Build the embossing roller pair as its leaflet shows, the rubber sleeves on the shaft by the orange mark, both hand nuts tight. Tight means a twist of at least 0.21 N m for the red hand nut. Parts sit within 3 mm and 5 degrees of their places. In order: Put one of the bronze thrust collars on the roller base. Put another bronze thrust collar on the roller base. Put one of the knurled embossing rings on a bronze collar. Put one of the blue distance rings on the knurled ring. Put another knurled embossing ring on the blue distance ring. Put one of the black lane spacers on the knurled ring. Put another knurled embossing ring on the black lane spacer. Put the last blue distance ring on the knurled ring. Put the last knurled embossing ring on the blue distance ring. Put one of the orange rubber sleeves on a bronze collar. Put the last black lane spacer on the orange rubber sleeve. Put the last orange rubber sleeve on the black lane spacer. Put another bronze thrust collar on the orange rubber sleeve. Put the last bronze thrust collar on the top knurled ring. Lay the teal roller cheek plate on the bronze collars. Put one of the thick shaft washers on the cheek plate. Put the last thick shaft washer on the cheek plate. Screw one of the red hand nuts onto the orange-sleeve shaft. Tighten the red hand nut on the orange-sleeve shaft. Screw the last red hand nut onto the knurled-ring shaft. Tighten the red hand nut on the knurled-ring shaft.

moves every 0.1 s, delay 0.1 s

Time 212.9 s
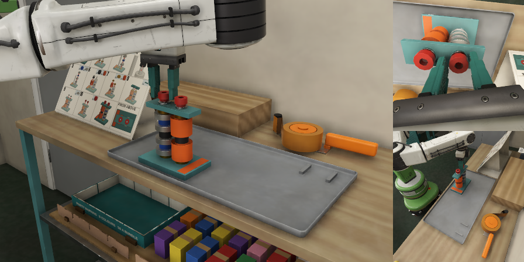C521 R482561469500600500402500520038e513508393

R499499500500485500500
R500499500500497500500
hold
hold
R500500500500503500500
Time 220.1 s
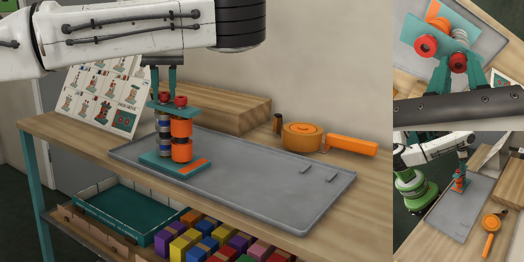C521 R482562470500600500400500501029e513508393

R500500500500558500500
R500500500500561500500
R500500500500561500500
R500500500500561500500
R500500500500561500500e499497501
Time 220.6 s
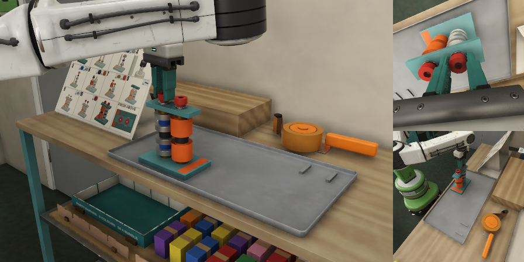C521 R481562470500600500443500582029e513505393

R500500500499561500500
R500500500499561500500
R500500500499561500500
R500500500499561500500
R500500500499561500500
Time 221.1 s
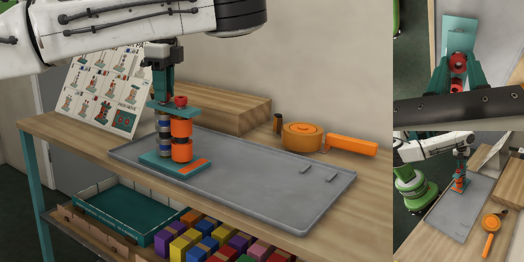C521 R482562470500600500557500582029e512501393

R500500500499561500500
R500500500499561500500
R500500500500562500500
R500500500500562500500
R500500500500562500500
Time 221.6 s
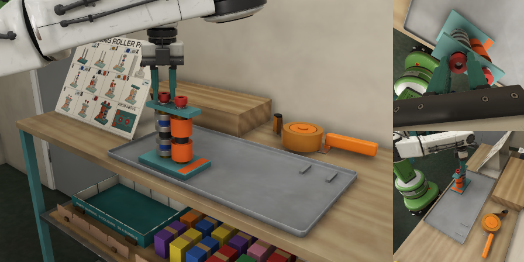C521 R481562470500600500599500485029e511496393

R500500500500562500500
R500500500500562500500
R500500500500562500500
R500500499500562500500
R499500500500559500500
